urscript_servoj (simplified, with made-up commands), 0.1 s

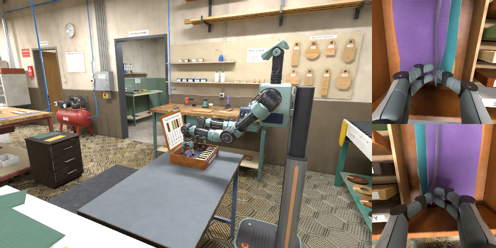R joints 33 -12 63 -3 -95 7, 590 -105 842, 1 12 -99, 100 -1 1, 2, tips 0 -11 144, 12 9 145, -12 9 145. L joints 37 -12 57 -3 -93 6, 603 101 843, 2 -12 -99, -100 1 -2, 2, tips 0 11 144, 12 -9 145, -12 -8 146. Torso joints 766. Base. Camera 14 1407 1458, 41 -88 -24, -91 -42 0
right: servoj([0.5844, -0.2119, 1.0919, -0.0554, -1.6542, 0.1145])
right: rq_move(250)
right: set_thumb([0.000, -0.011, 0.144])
right: set_index([0.012, 0.009, 0.145])
right: set_middle([-0.012, 0.009, 0.145])
left: servoj([0.6414, -0.2091, 0.9991, -0.0465, -1.6152, 0.1133])
left: rq_move(251)
left: set_thumb([0.000, 0.011, 0.144])
left: set_index([0.012, -0.009, 0.145])
left: set_middle([-0.012, -0.008, 0.146])
set_torso([0.766])
set_base([0.000, 0.000, 0.0000])

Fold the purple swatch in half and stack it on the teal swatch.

right: rq_move(190)
right: set_thumb([0.000, -0.025, 0.146])
right: set_index([0.012, 0.024, 0.147])
right: set_middle([-0.012, 0.023, 0.147])
left: rq_move(190)
left: set_thumb([0.000, 0.025, 0.145])
left: set_index([0.012, -0.024, 0.146])
left: set_middle([-0.012, -0.024, 0.147])
set_base([0.000, 0.000, 0.0001])
